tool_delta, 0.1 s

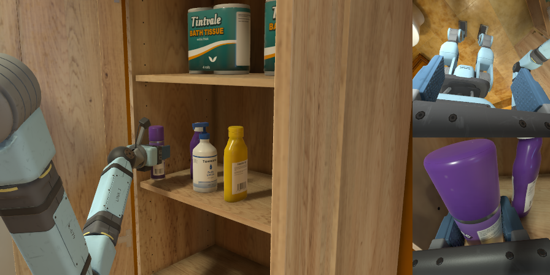R -150 272 1201, 50 5 87, 87 0 -50, 47. L -550 68 938, 0 100 0, 100 0 1, 94. Camera 378, 0 19 98, 100 1 0

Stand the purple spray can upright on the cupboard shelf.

R500504497499500500490 L500500500
